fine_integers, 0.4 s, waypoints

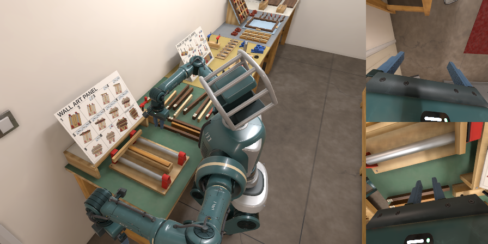R 417 -184 132, 1 0 -100, 97 -26 1, 26. L 370 448 230, 0 -1 -100, -90 43 0, 110. Base. Camera 69 730 1059, 17 -71 -68, -97 -23 1
41653,-18407,13191,24869,19099,127,2621,36992,44821,22989,16791,-26513,98,11000,0,0,0

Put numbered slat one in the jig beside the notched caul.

30863,-29652,13161,24895,19126,-37,2621,36991,44830,22965,16795,-26517,83,11000,5,8,1
